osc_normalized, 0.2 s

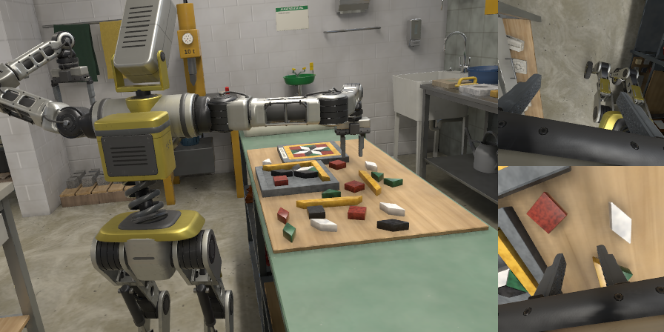R 305 -606 940, 0 1 -100, 8 -100 -1, 46. L 281 339 1179, 0 0 -100, 0 -100 0, 110. Base. Camera -1105 -437 1368, 94 13 -31, 11 -99 -8

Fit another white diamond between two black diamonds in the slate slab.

[0.093, -0.249, -0.032, -0.001, -0.004, -0.048, 0.16, 0.000, 0.000, 0.000, 0.000, 0.000, 0.000, -1.00, 0.000, 0.000, 0.000]
